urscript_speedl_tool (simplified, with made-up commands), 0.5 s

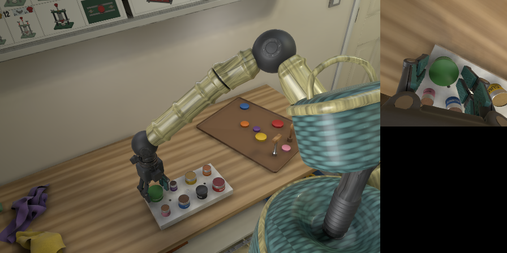R -191 881 730, 0 100 0, 77 0 63, 70. Camera 949, -4 63 78, 100 7 0

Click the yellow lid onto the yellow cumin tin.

speedl(in_tool([-0.003, 0.070, -0.092, 0.00, 0.00, 0.00]), a=5)
rq_move(103)
